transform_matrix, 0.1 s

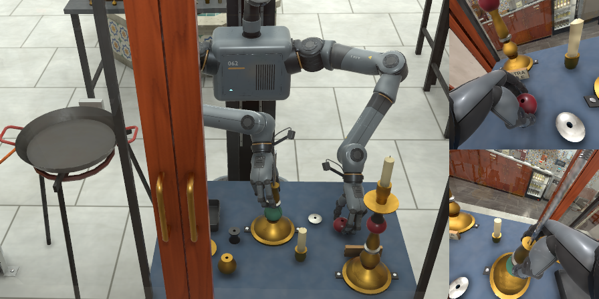R 634 53 152, 11 29 -95, 94 -35 0, 55, tips 17 11 124, 27 82 124, 6 82 124, -13 40 66. L 633 273 27, 11 -30 -95, -94 -35 0, 47, tips 17 -14 124, 26 -77 125, 6 -77 124, -13 -42 57. Base. Camera 1890 -47 1314, -79 -3 -61, -1 100 -3
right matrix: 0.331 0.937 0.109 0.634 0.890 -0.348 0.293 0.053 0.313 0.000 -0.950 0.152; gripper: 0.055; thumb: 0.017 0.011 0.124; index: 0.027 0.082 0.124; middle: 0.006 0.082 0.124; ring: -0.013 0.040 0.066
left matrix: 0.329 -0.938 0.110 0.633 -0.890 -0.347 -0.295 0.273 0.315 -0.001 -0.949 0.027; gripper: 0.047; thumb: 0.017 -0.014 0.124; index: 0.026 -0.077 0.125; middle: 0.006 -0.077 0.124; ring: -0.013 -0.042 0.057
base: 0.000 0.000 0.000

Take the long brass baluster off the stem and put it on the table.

right matrix: 0.331 0.937 0.108 0.634 0.890 -0.349 0.293 0.053 0.313 -0.001 -0.950 0.152; gripper: 0.047; thumb: 0.017 0.017 0.124; index: 0.026 0.076 0.124; middle: 0.006 0.077 0.124
left matrix: 0.330 -0.938 0.107 0.632 -0.890 -0.347 -0.295 0.274 0.314 0.002 -0.950 0.026; gripper: 0.032; thumb: 0.017 -0.022 0.123; index: 0.026 -0.073 0.124; middle: 0.006 -0.073 0.123; ring: -0.013 -0.041 0.058
